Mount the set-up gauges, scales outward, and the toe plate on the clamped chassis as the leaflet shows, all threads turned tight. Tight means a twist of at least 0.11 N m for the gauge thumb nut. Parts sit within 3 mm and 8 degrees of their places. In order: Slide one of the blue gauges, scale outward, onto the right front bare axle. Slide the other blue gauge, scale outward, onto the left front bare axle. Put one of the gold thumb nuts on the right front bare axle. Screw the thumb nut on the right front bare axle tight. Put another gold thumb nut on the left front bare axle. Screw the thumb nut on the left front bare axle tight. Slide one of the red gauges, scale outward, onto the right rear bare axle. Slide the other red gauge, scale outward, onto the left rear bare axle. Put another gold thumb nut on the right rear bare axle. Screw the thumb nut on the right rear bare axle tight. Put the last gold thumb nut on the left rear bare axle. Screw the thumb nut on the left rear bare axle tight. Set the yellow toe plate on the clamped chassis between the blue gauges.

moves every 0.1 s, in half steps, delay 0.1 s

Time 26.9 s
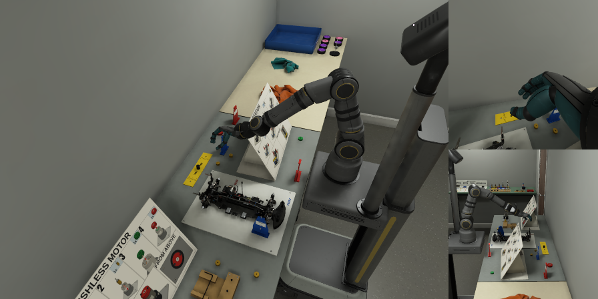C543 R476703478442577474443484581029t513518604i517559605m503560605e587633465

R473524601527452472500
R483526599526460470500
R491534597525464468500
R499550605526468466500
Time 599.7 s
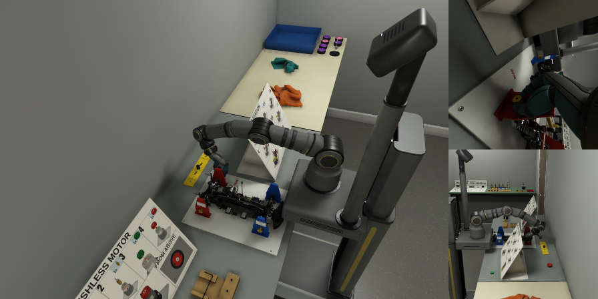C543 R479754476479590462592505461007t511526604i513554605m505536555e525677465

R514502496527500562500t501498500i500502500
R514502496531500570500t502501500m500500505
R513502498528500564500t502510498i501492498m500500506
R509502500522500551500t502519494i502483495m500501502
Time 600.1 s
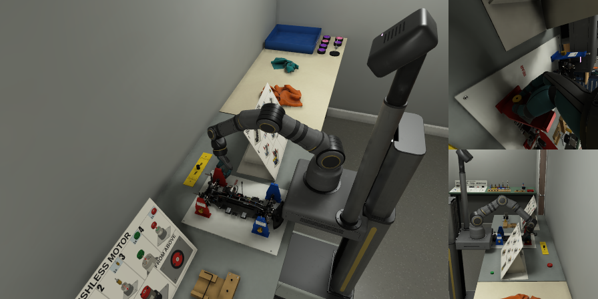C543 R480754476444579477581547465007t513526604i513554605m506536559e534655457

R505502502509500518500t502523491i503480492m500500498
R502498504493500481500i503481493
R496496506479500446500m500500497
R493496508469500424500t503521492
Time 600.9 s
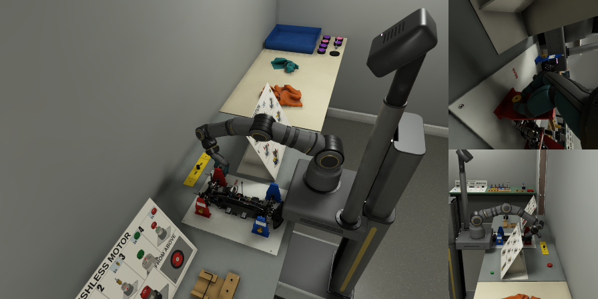C543 R479754476481590462592503461004t512528604i513552605m506536555e525675464

R506502499506500517500t500499500i500501500
R510500498516500543500t500499500i500501500
R512502497524500560500t501499500i500502500m500500501
R514502496529500570500t501498500i500502500
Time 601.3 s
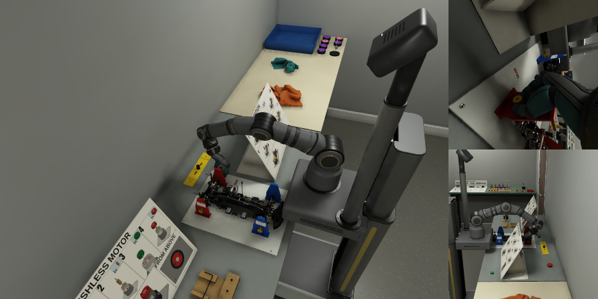C543 R479754476465588468590521462008t511525604i513555605m506536556e528667461

R514502496530500568500t502507499i501494499m499500506
R511502499526502556500t502516495i502485495m500500503
R507502501514502529500t503523492i504478492m500501500
R504500503498500490500i503480492m500500497
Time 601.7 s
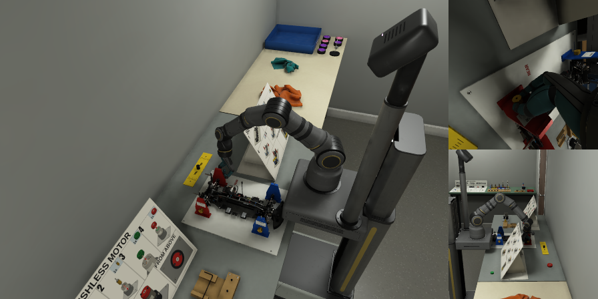C543 R480754475436574480576557468005t513527604i515552605m505536559e537652456

R498498505481500456500
R493498508471500430500t503521491m500500497
R490498507467500421500i503483493
R489500505469500426500m500500498
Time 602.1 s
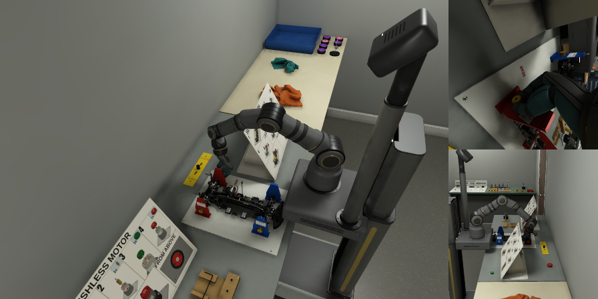C543 R480754476458586471588530463004t512527604i513551604m505536556e532659459

R493502503478500444500t502515495i502487495m500500499
R499502503491500476500t501504499i501496499m500500501
R504502500503500507500t500499500i500499500
R510502498514500535500t501498500i500501500
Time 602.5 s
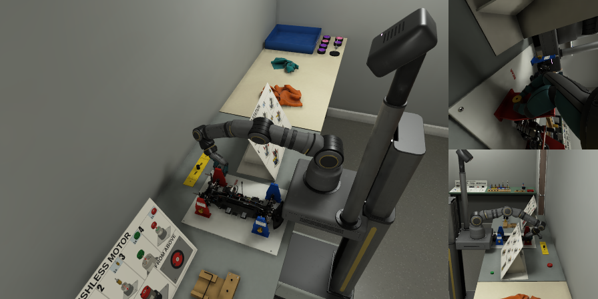C543 R479754476484590461592500461006t511527604i513553605m505536555e524681467

R512502497521500554500t501498500i500501500e536380445
R512502497527500567500t501498500i500502500
R512502497531500570500t501504500i500497500m500500507
R511502499526500561500t502513497i502489497m500500504
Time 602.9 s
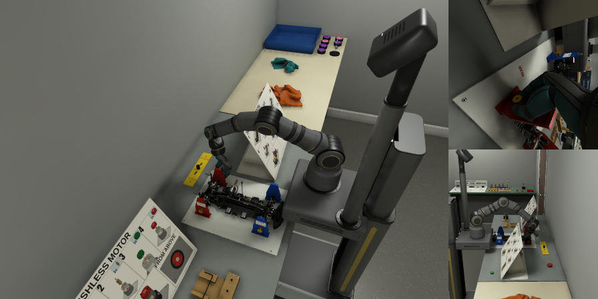C543 R480754476454584472586535464009t512524604i513555605m505536556e529663459

R509502500519500540500t503520493i503481493m500501500
R504500503503502501500t503521492i504480492m500500497
R500498504486502467500i503480492
R494498507475500437500t502520492m500500497
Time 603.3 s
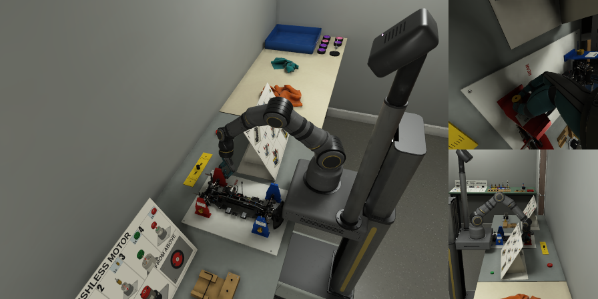C543 R480754475439576479578553467005t513527604i516552605m506536558e537652456

R491498509467500421500
R490498507470500421500t503521492m500500497
R492500506475500437500t503517494i503483494m500500498
R497502504486500467500t501507498i501493498m499500500
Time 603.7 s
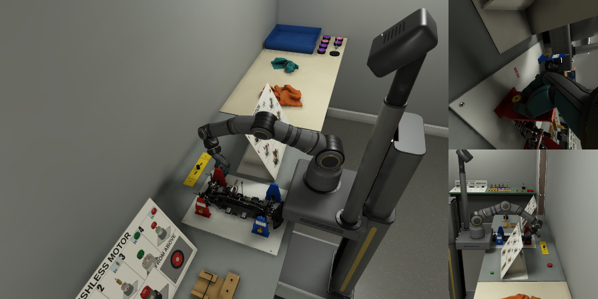C543 R479754476480590462592504461004t512528604i513552605m506537554e525677465

R503502501499500498500t500499500i500500499m500500502
R508502498511500528500t500499500i500501500
R512500497519500551500t501498500i500501500
R512502497526500565500t501498500i500501500
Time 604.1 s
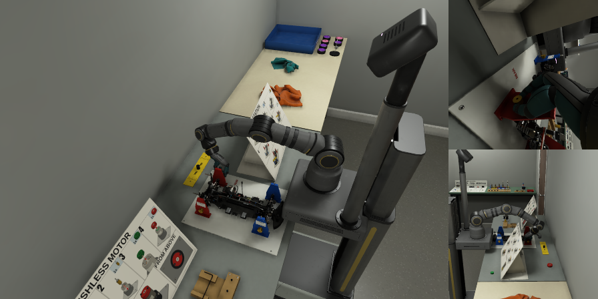C543 R479754476471589465591515462008t511525604i513555605m506536556e526671462

R512502497530500572500t502499500m500500507
R513502498528500564500t501502500i500499500
R511502499523500549500t502511498i502490498m500500503
R505502502508502512500t502518494i503482494m500500498
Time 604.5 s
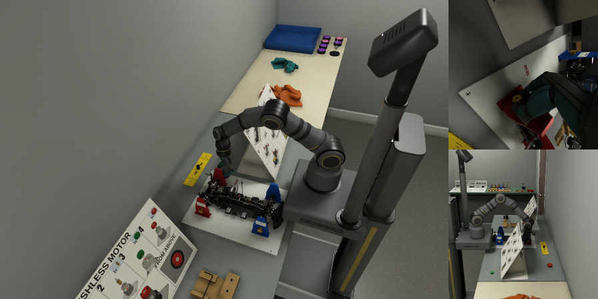C543 R480754476440577478579552467008t513525604i513555605m506536562e534655457

R501498502491500476500t502521492i503480492
R494496505475500443500m500500497
R490498507469500424500t503521492m500500497
R490500507469500420500
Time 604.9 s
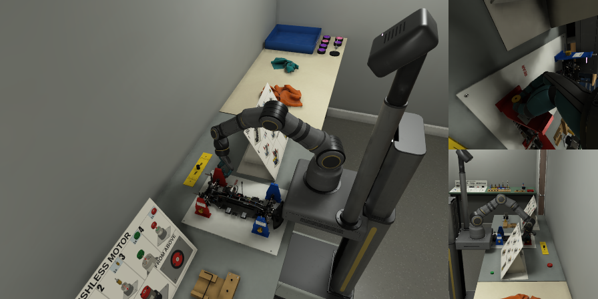C543 R480754476457586471588531463004t512527604i513552604m506536558e530662459

R489502505472500431500i504481492m500500497
R493502503480500452500
hold
Ri497480491m500501498
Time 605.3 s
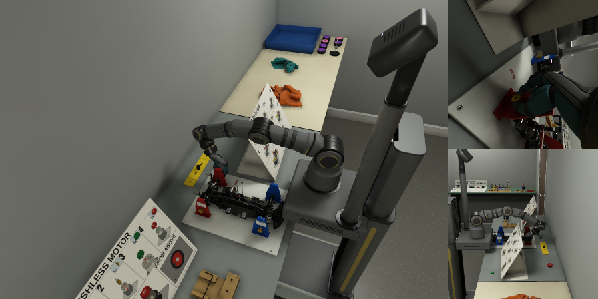C543 R479753476486590459592497461004t513528604i521552605m506536555e524681466

hold
R501506502499500498500
Rt505519492m500501499
hold
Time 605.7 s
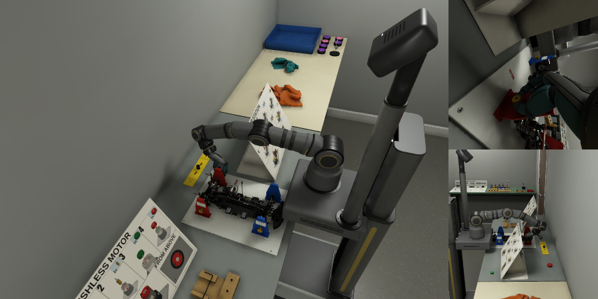C543 R479754476487590459592495461004t512528603i517552605m506537553e524684468

hold
R504504500504500509500t503510497i499489496
R506504499509500520500t499500500i500499500
R510502498516500539500t500499500i501501500
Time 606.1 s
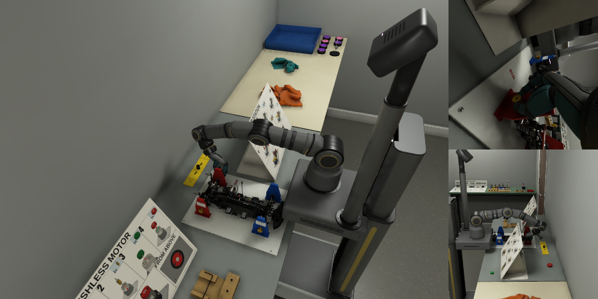C543 R479754476484590460592498461005t512528603i516553605m506538553e524684468

R512504497523500553500t500499500i501501500
R514502496529500566500t501499500i501502500
R514502496531500570500t501502500i497499499m499498509
R512502497526500561500t502511497i497491497m499498508
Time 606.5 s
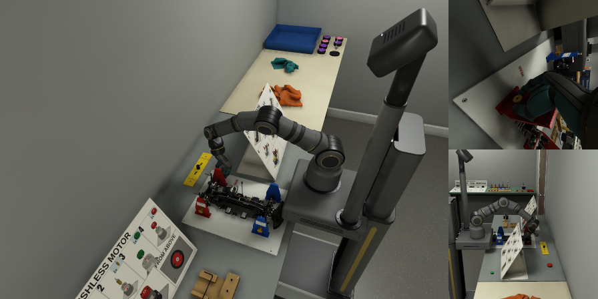C543 R479754476454585472586534463009t512525604i517555605m506538553e529663460

R509504500520500542500t502519494i499483494m500500503
R504500503505500506500t502521492i501481493m500500497
R500498504488500470500m500500497
R495496504474500441500t503521492m500500497
